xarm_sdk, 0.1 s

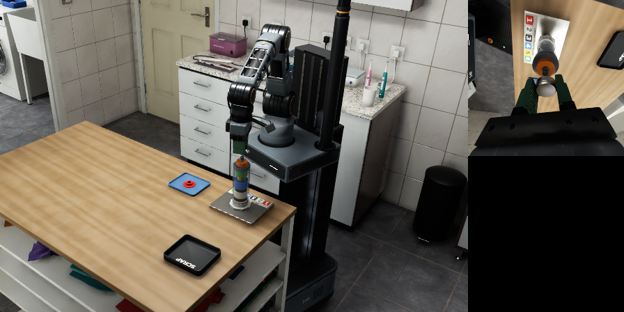R 442 224 248, -1 0 -100, 79 62 -1, 32. Base. Camera 1338 1299 1001, -55 -68 -49, -79 62 3
arm.set_servo_cartesian([441.9, 223.7, 248.2, -179.6, 0.0, 128.2])
arm.set_gripper_position(294)
base.move(0.0, 0.0, 0.0)

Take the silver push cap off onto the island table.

arm.set_servo_cartesian([459.6, 201.4, 236.7, -179.6, 0.1, 125.3])
arm.set_gripper_position(3)
